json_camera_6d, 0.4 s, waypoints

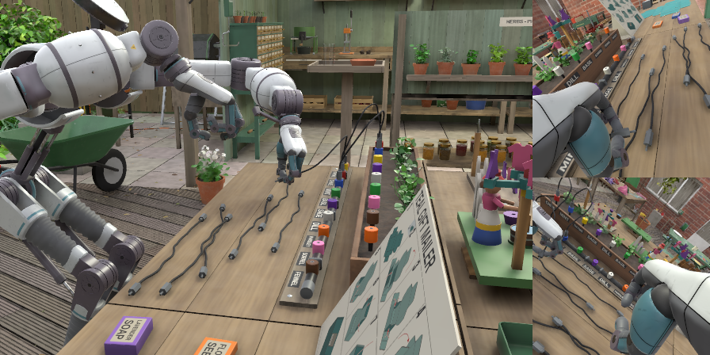R -119 -85 1226, 1 96 28, 100 0 -6, 9, tips 24 37 133, 26 80 135, 8 54 93. L 55 13 1547, -17 96 20, -41 -25 87, 0, tips 23 -45 131, 27 -72 135, 9 -56 78. Base. Camera 499, -1 -96 -28
{"right": {"position": [-0.119, -0.085, 1.226], "rotation": [0.053, -0.276, 0.960, 0.998, 0.001, -0.055], "gripper": 0.009, "thumb": [0.024, 0.037, 0.133], "index": [0.026, 0.080, 0.135], "middle": [0.008, 0.054, 0.093]}, "left": {"position": [0.055, 0.013, 1.547], "rotation": [-0.895, -0.066, -0.441, -0.413, -0.254, 0.875], "gripper": 0.000, "thumb": [0.023, -0.045, 0.131], "index": [0.027, -0.072, 0.135], "middle": [0.009, -0.056, 0.078]}, "base": [0.000, 0.000, 0.000]}

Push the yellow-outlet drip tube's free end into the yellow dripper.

{"right": {"position": [-0.119, -0.085, 1.227], "rotation": [0.053, -0.275, 0.960, 0.998, 0.001, -0.055], "gripper": 0.009, "thumb": [0.024, 0.037, 0.133], "index": [0.026, 0.079, 0.135], "middle": [0.008, 0.054, 0.093]}, "left": {"position": [0.087, -0.075, 1.552], "rotation": [-0.856, 0.381, -0.349, -0.452, -0.227, 0.863], "gripper": 0.000, "thumb": [0.028, -0.069, 0.117], "index": [0.033, -0.047, 0.117], "middle": [0.009, -0.056, 0.078]}, "base": [0.000, 0.000, 0.000]}
